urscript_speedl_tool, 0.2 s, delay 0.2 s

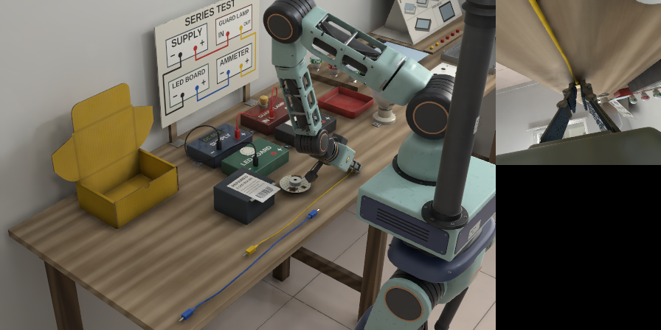R 296 1068 1653, 49 64 59, -77 0 64, 11. Base. Camera 1090, 0 54 84, 100 0 0

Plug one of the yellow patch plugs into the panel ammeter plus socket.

speedl(in_tool([-0.183, -0.016, -0.058, 0.09, 0.07, 0.59]), a=5)
rq_move(255)
set_base([0.000, 0.000, 0.00])
